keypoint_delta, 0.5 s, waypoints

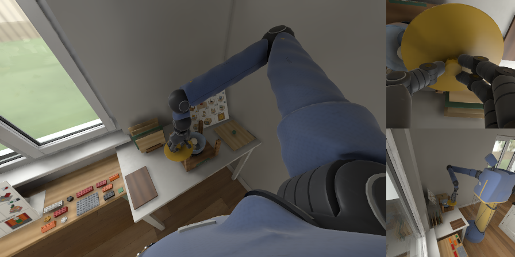R -85 647 457, -14 97 22, -84 0 -55, 17, tips 0 -19 175, 15 21 177, -15 19 178. Base. Head -23 47. Camera 912, 0 74 68, 100 0 0

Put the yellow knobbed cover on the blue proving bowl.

R585537617488501492512501508t500526487i500481493m500475489 E501500
